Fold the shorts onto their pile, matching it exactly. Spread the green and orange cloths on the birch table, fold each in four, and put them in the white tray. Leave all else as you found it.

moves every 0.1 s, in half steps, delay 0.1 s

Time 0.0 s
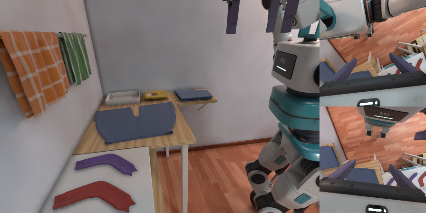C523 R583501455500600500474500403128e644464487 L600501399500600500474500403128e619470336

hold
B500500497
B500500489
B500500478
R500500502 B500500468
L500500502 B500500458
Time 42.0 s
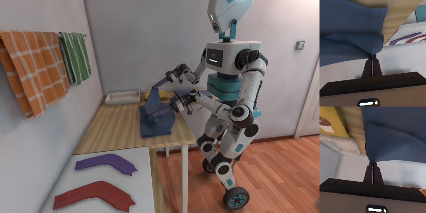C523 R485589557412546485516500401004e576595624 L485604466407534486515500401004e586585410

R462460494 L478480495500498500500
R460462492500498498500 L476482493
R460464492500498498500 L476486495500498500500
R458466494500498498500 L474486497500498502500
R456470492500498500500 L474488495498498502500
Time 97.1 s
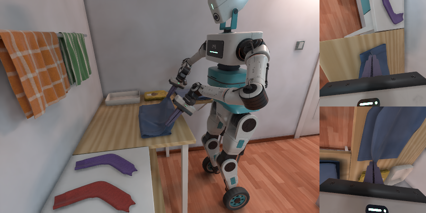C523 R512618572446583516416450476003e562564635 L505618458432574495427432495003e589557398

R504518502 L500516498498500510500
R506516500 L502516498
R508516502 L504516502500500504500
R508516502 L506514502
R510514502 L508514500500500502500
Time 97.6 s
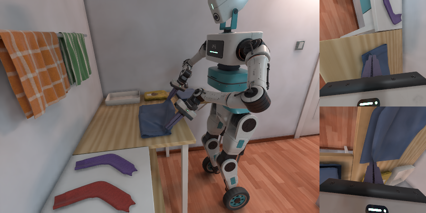C523 R514623572445582517417449476003e564566635 L505623458428569495431428495003e592561399

R512514501 L510514500500500502500
R512514503 L512512499
R514514503 L514510501500500504500
R514512503 L514508501
L508504502
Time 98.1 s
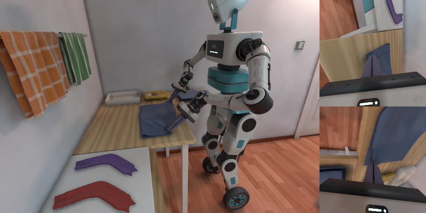C523 R517627573445582517417449476003e566566635 L508627458426567495433426495003e595562399

R502502502
hold
R500500500
R500500500500500500513 L500500500500500500512
R496496498 L496496498
R490494498500500502525 L492492498500500500525
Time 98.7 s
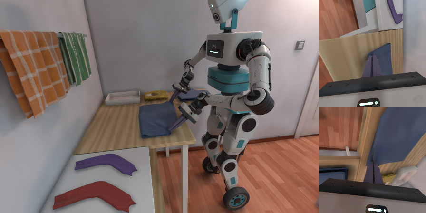C523 R518628573445582517417449476003e567567635 L509627459426567495433426495003e595563399

R488492497 L490490498
R488492497 L490490500
L494492500
hold
hold
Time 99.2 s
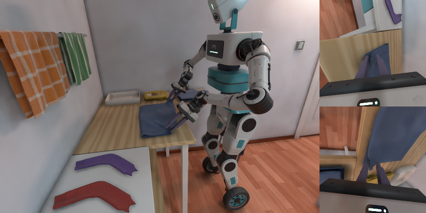C523 R515626572444581517418449476028e566567635 L507625458426567495433426495028e594562399

hold
R514498501 L514498501500500500503
R526496503500500500504 L528494503500500500504
R526494503 L530492503
R518492501502498498505e512504501 L526490503500498500506
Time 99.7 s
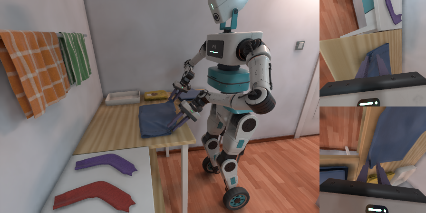C523 R519626573444581517418449476028e567567635 L511624459426567495433426495032e596562398

R510490496506490494500 L524488501504494498500
R505486488508484492500 L524486497510492496500
R501482478510482490500 L522482489512490493500
R501480470509480488504 L519478485512488493504
R500476462509480488500 L519474481512488493500
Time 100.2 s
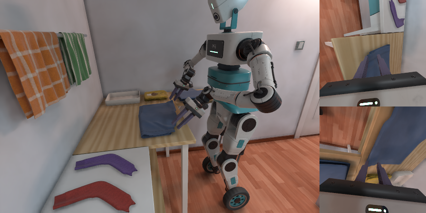C523 R521622569448584515418457462037e566567634 L518620458429570495431429485038e599560395

R500474456510480490500 L519472479512488493500
R500474452510480490500 L519474477512488493500
R500476452510480490503e454512448 L517476475510488494505
R498480452510480490500e453508446 L515476475510488494500
R498482454510480490500e459504446 L515480475512488493500
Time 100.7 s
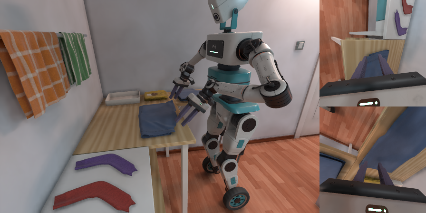C523 R521615557454588514424469443040e555571622 L523612451434575495430436470043e604553391

R500484454508480490500e456492452 L511482477514486495500
R498486454508480490504e450478458 L511484475512484495504
R496486454508480490500e452474458 L511484475512482497500
R494488452506480490500e458476458 L511484475512482497500
R494488450506480492500e462478456 L511486475512482497500
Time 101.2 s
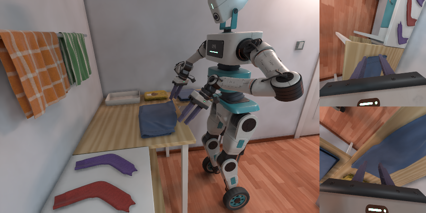C523 R521611544461591513434482427044e542568609 L526607445438578495433443452047e610545387

R494488450506480492503e462474454 L509486474512482497504
R492490448508478490500e462466454 L509488474512482497500
R492490446508478490500e462462454 L509488474514482497500
R490490446506480490500e462452456 L507488472514482497500
R489492444506480490503e464446454 L507490470512482497504
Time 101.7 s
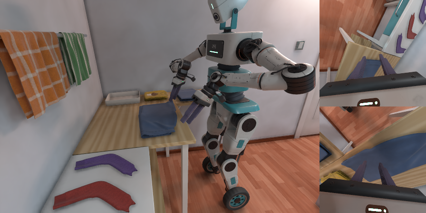C523 R519608529466593512449493414047e532560595 L529604437441580494442452434051e616538385

R489492442506480492500e468444449 L507490470512482497500
R490494446506480492500e474446453 L507492472512482497500
R493496468e485466473 L503494482
R498498490500496498500
L500500500500500500500
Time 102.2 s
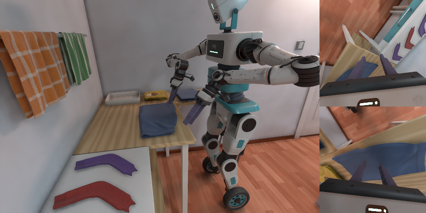C523 R516606517471595513462501408050e524546583 L530602431443582493451460423055e621532384

R500500500
B501500501
B508500510
B519500526
R498502498 B531501543
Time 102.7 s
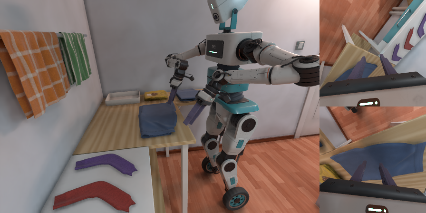C523 R514606515470595511464500407050e522546582 L530601428443582492453459422055e622532383

R498502496 L498502498 B539502556
L500502498 B543503561
B542502559
L500500500500498500500 B536502552
B527501539
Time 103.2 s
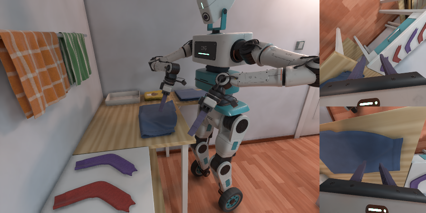C523 R497607485469595505485501401050e492546555 L531602405446582480470460413055e630531381

L502498502500500500500 B514501521
L500498502
R500498504
hold
hold
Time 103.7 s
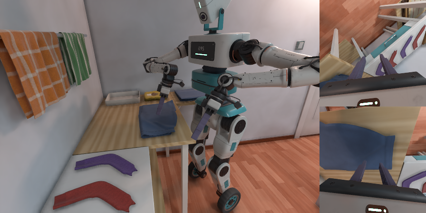C523 R494606478469595503490500400050e483546543 L533601399448582477476460412055e633532380

hold
hold
R497508478504494496500e499484482
R492518458508486492500e502476464
R490520452510484490500e508484458
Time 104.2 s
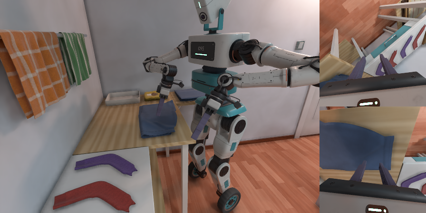C523 R494608475471596504494503400050e483545542 L533601399448582477476460412055e633532380

R492522456510484490500e510494463
R492522462508484490500
R494522466508484490500
R497522468508484490500
R497522474508486490500
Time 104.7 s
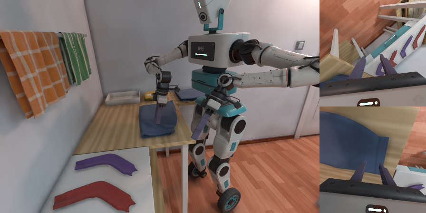C523 R492614464480597510510512401050e486543531 L533602399448582477476460412055e633532380

R497524478504492492500
R499526480502498494500
R499526482502500496500
R499526484502500498500
R499526488502502498500
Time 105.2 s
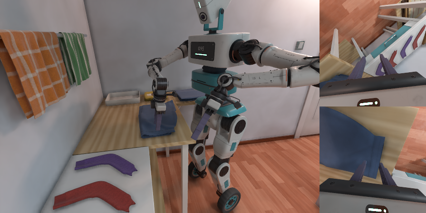C523 R491621458486598513516515402050e491546524 L533602399448582477476460412055e633532380

R502524492500502496500
R500516496500500498500
hold
hold
hold
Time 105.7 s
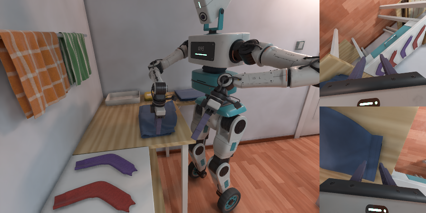C523 R491625456488598514516516403050e493548521 L533602399448582477476460412055e633532380

hold
hold
R502498500
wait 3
R498510500500500498500
R498520502500502496500
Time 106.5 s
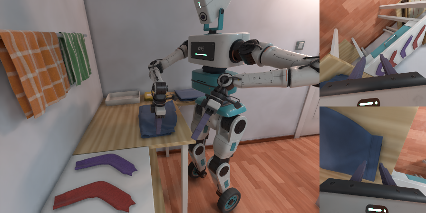C523 R491625456488598514516516402050e493548521 L533602399448582477476460412055e633532380

R498522502500502496500
R498518502502502496500
R500516500
R500514500
R500512500
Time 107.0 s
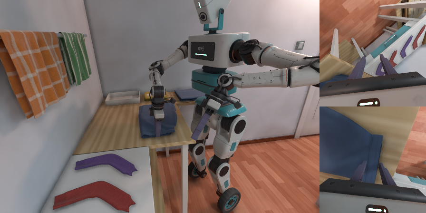C523 R491630457491598515515516402050e494551521 L533602399448582477476460412055e633532380

R500510500
R500508500
hold
hold
R500508500498500498500
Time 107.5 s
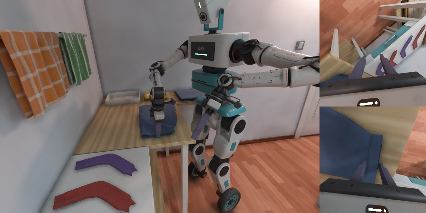C523 R491631457491599514515516402049e495551521 L533601399448582477476460412055e633532380

R500508500494500494500
R500508500492502494500
R500508500494502496500
hold
hold
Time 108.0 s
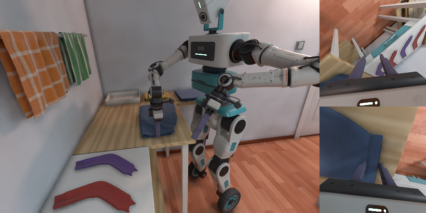C523 R491632457495599509514510402049e493552524 L533601399448582477476460412055e633532380

R500504502500500500495
R500504506498500500489
R500504508500500500500
R498504508502500500483
R498504508504500500500
R498504510506500500476
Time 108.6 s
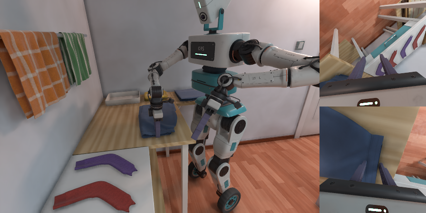C523 R491632457495599509515509402050e492552526 L533601399448582477476460412055e633532380

R499504512506500500500
R499504512504500500490
R498504508504500502494
R498504508508500502490
R498504508510500502490
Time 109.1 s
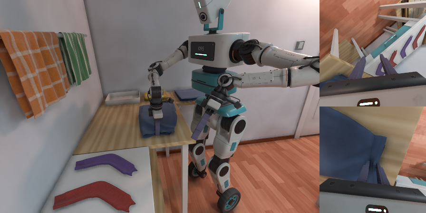C523 R491632460495599513515514402026e493552525 L533601399448582477476460412055e633532380

R498504510510502502490e505492486
R498504508506500500492
R498502508504500500492
R498502508502500500492
R498504504500500500494
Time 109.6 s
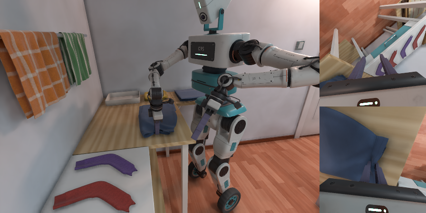C523 R490632461494598520514521403013e494551521 L533602399448582477476460412055e633532380

R500504502500500500494
R500504502500500500494
hold
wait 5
R498494506
R498484510500500502500
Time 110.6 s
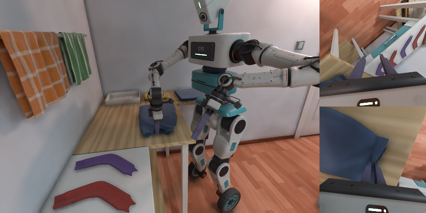C523 R490632462494598520515520403012e494551522 L533602399448582477476460412055e633532380

R497476512500500502495
R497472514500500502495
R497472516500500502495
R497472518
R497468520500500500500
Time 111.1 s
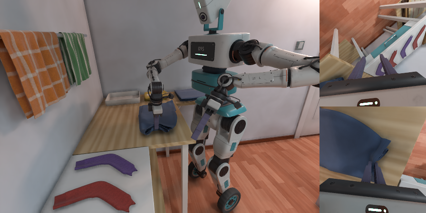C523 R489625465492598519514520403010e490548526 L533602399448582477476460412055e633532380

R495466524496498502500
R495464530494498502500
R496462536496500500500
R494460538496500500500e478478547
R494458540496498502500
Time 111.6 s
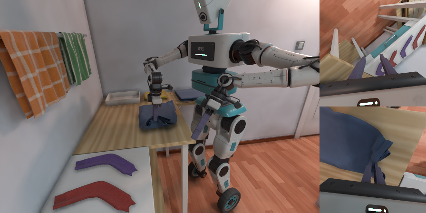C523 R488615474491598515515516402010e484545537 L533601399448582477476460412055e633532380

R494458542496498502500
R494458544494498500500
R494460544496500500500
R494464540496500500500
R494464538494500502500
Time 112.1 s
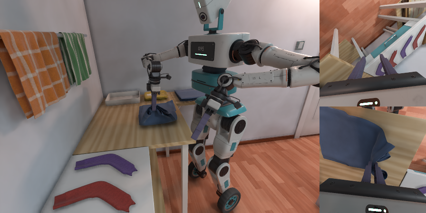C523 R486603486489599509516511402010e479539552 L533602399448582477476460412055e633532380

R494462538494500502500
R494462538494500502500
R494464538494500500500
R494464540494500500500
R494464538492500502500
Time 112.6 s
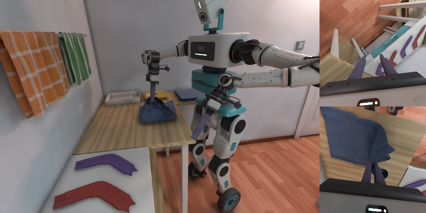C523 R485593496487599502516504401010e478535566 L533602399448582477476460412055e633532380

R494468536492500502500e506478552
R494472536494500500500
R494476536494500500500
R494480536494500502500
R494484534494500502500
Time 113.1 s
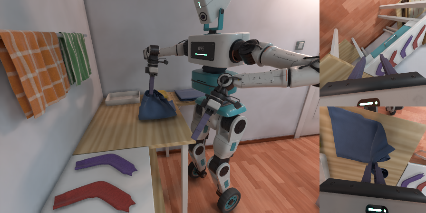C523 R483585507485599495516497401010e480531582 L533602399448582477476460412055e633532380

R495488532494500500500
R495490532494500500500
R495492530494500500500
R495494530494500500500
R495496528496500500500
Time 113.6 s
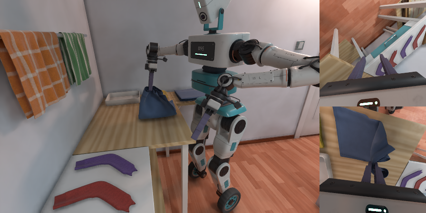C523 R481582516485598489516491402010e485529595 L533602399448582477476460412055e633532380

R497498516498500500500
hold
hold
hold
hold
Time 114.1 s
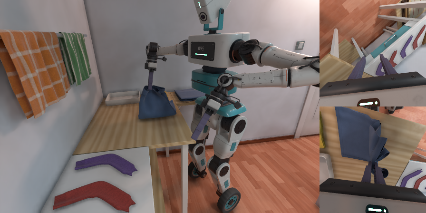C523 R481582519485598488516490402010e488529601 L533602399448582477476460412055e633532380

hold
hold
hold
hold
hold
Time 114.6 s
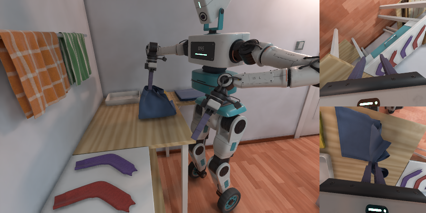C523 R481582519484598488516490402010e488529601 L533602399448582477476460412055e633532380

hold
hold
hold
hold
hold
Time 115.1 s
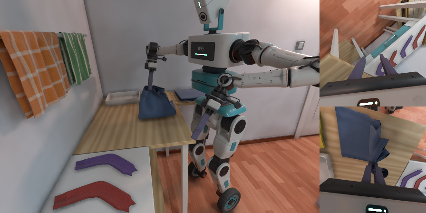C523 R481582519484598487516490402010e488529601 L533602399448582477476460412055e633532380

hold
hold
hold
hold
hold
hold
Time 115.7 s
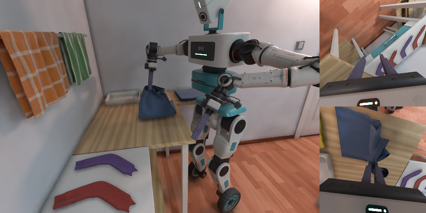C523 R481582519484598488516490402010e488529601 L533602399448582477476460412055e633532380

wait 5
R499502516496500502500
R495506532492500502500
R496506540492500500500
R496508538492500500500
R494508536492500500500
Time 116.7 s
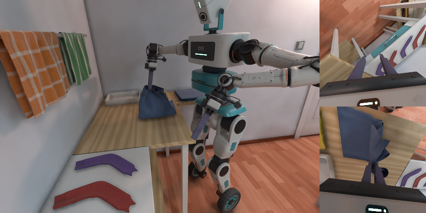C523 R480583525484597482516485402010e494528610 L533601399448582477476460412055e633532380

R494506536494502500500
R494506536494502502500
R496508536492500502500
R496506538492500500500
R496506536494500500500
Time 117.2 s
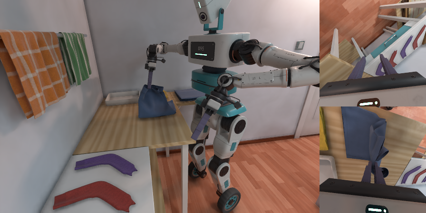C523 R478585535482595476516478404010e508525623 L533602399448582477476460412055e633532380

R495504520
hold
R500500500500500500500
hold
hold
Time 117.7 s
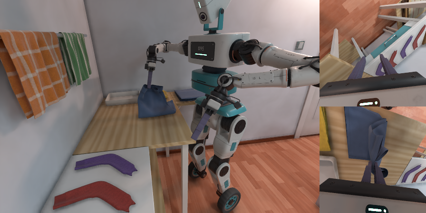C523 R477586539482595474516476404010e515523628 L533602399448582477476460412055e633532380

hold
hold
hold
hold
hold
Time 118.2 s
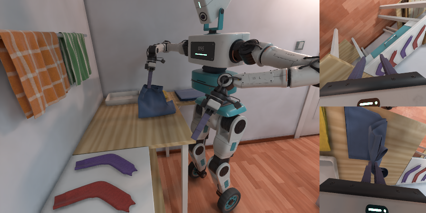C523 R477586539482595473516476404010e515523628 L533602399448582477476460412055e633532380

hold
hold
hold
hold
hold
hold
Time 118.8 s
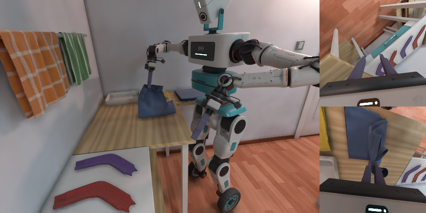C523 R477586539482595473516476404010e515523628 L533602399448582477476460412055e633532380

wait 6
R499502514500498494500
R497506526502498490500
R497506532504498490500
R497506532504498490500
R497506530503498488500
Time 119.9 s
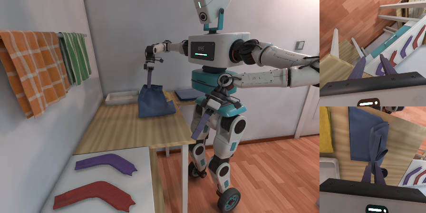C523 R477587544488596474516476404010e517522629 L533602399448582477476460412055e633532380

R497506530505498488500
R495506530506498490500
R497506532504496490500
R497506532503496488500
R497506530503498488500
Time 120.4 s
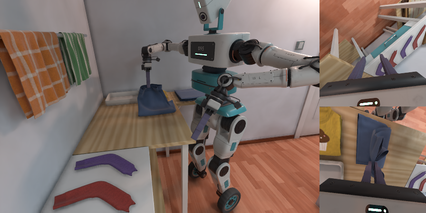C523 R476589552499597478516478404010e519521630 L533602399448582477476460412055e633532380

R497506530503498488500
R497506528504498490500
R499502518504498494500
hold
hold
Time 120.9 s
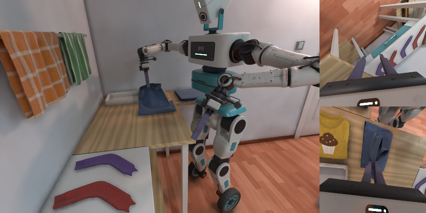C523 R475590560509598481516479403010e518521630 L533602399448582477476460412055e633532380

hold
R500500500
hold
hold
hold
hold
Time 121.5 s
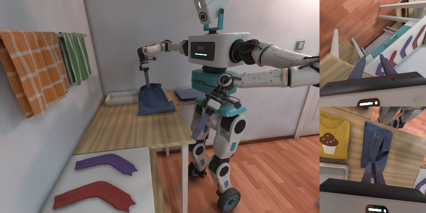C523 R475590560509598481516480403010e518521629 L533602399448582477476460412055e633532380

hold
hold
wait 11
R498512506494500500500
R497526514490500498500
R497534520490500498500
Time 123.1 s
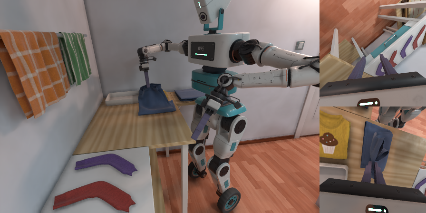C523 R475591560509597479516478404010e519521630 L533602399448582477476460412055e633532380

R497538522488500499500
R497542522486500499500
R497542522486500499500
R497540522488500497500
R497538522488500499500
